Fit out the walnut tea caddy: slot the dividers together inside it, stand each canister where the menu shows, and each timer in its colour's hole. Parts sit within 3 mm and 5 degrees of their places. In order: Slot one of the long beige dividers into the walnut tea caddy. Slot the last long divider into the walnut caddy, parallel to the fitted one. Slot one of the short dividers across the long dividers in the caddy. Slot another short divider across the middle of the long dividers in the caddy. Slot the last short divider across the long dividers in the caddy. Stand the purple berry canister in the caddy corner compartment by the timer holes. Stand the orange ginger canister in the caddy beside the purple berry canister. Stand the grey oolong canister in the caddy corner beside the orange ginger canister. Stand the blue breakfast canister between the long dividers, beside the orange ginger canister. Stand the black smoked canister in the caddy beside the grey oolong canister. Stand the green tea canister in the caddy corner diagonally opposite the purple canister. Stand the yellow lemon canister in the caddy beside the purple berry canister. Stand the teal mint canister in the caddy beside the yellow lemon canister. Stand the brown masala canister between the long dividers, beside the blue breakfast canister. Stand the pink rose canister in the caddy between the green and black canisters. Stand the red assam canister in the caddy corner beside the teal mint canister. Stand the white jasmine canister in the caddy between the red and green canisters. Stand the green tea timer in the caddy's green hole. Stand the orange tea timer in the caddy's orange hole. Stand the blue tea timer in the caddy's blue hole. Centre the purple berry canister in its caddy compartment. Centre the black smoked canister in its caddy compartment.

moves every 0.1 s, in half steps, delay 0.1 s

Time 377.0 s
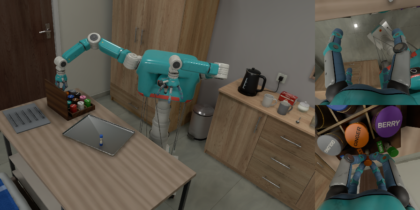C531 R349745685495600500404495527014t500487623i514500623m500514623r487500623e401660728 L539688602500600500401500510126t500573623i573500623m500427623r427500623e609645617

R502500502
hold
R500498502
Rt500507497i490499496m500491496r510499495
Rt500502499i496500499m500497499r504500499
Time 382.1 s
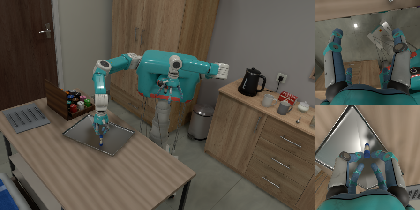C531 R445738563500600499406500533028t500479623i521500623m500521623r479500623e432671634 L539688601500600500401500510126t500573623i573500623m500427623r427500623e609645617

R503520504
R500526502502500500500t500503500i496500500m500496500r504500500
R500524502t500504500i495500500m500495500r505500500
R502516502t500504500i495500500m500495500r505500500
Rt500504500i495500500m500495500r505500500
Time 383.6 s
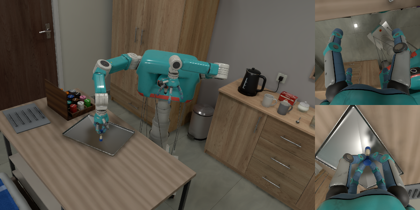C531 R445732563500600500406500533014t500486622i514500623m500513622r486500623e432667635 L539688601500600500401500510126t500573623i573500623m500427623r427500623e609645617

R482420529
R469438553
R454458575
R443476588
R440490593500502500500
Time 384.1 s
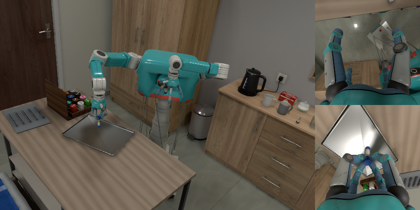C531 R437716575500600500406500533014t500486622i514500623m500513622r486500623e418657649 L539688601500600500401500510126t500573623i573500623m500427623r427500623e609645617

R440496595
R440498595
R440498595
R440498595500502500500
R440496595
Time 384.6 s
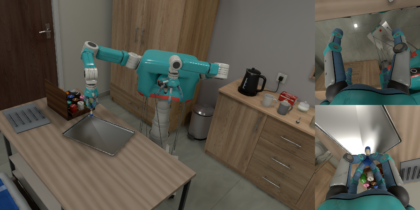C531 R421716600500600499406500534014t500486622i514500623m500513622r486500623e403655674 L539688601500600500401500510126t500573623i573500623m500427623r427500623e609645617

R440496595
R440496595502500500500
R440498595502502500500
R442498593
R442496593
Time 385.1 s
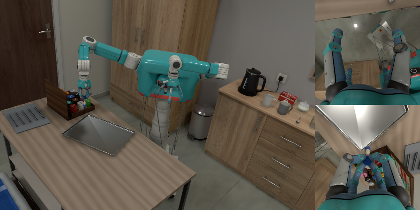C531 R405716625500600499406500535014t500486622i514500623m500513622r486500623e397656700 L539688601500600500401500510126t500573623i573500623m500427623r427500623e609645617

R440496595
R440498595e508514590
R440498595500502500500
R442498593
R440498595502502500500
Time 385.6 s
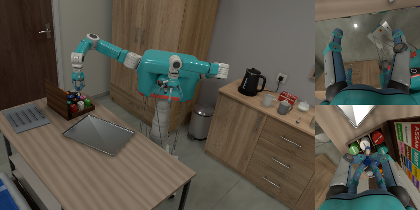C531 R388716650500600499407500536014t500486622i514500623m500513622r486500623e400659725 L539688602500600500401500510126t500573623i573500623m500427623r427500623e609645617

R440496593
R440496591e524514561
R440498593e526516559
R442498595500502500500e525512551
R442500595e524508543
